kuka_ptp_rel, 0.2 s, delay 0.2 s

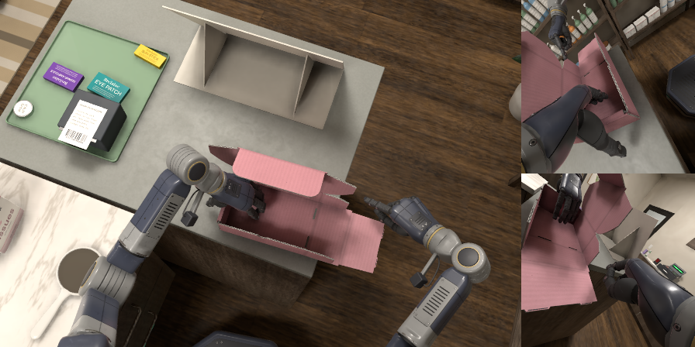R joints 40 33 -12 68 66 -86 -76, 556 -295 916, 26 31 -91, 58 70 41, 0, tips 32 78 94, 28 106 124, 5 40 64, -10 38 58, -22 38 54. L joints 16 44 -39 73 55 -94 -61, 507 63 915, 1 12 -99, 1 99 12, 96, tips 15 12 123, 21 -104 125, 4 -106 125, -12 -106 122, -28 -105 102. Torso joints 628. Base. Camera 190 -58 2096, 33 6 -94, 19 -98 0

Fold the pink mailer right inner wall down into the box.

R: PTP_REL {A1 -0.70, A2 -3.45, A3 -0.57, A4 4.16, A5 -0.51, A6 0.17, A7 0.92}
L: PTP_REL {A1 -0.36, A2 0.02, A3 -0.04, A4 -1.26, A5 -0.07, A6 0.81, A7 -0.62}
L: SET_middle({middle_x 0.0, middle_y -0.9, middle_z 0.2})
